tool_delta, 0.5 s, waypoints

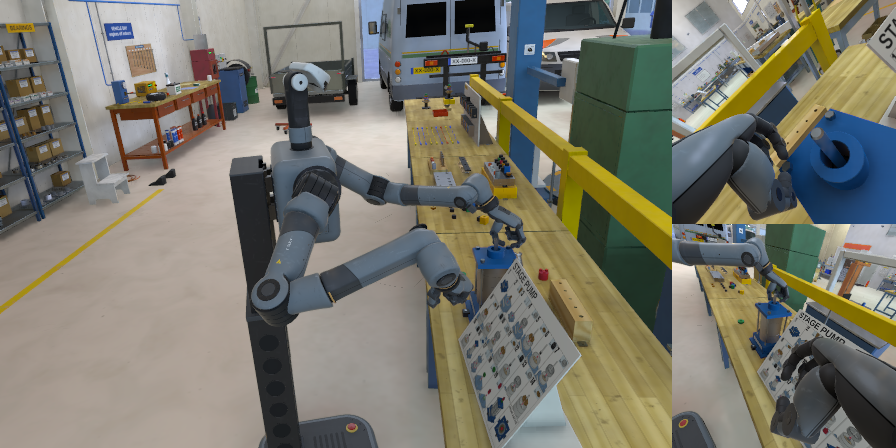R 212 650 1044, -22 91 35, 83 -1 55, 11, tips 17 28 107, 26 65 108, 6 44 75, -13 40 67. L 504 709 1436, 5 100 -3, -91 6 40, 7, tips 17 -28 107, 25 -61 109, 6 -44 74, -13 -41 67. Base. Camera 933, -3 38 92, 100 7 0

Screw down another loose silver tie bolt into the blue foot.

R499500500500500501501t501500500i500500500m500500500r500500500 L500498501501498471493t502491497i500510496m500500498r500500498 B500500500
